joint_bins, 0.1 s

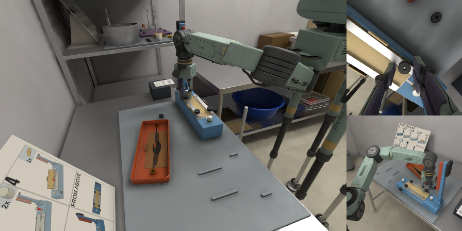R joints -47 111 81 102 67 94 -112, 698 -67 907, 0 0 -100, 81 -59 0, 34. Torso joints 562. Base. Camera 749 674 1281, 2 -84 -55, -100 2 -6

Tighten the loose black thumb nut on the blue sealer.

128 133 132 128 125 124 91 72 128 128 128 128
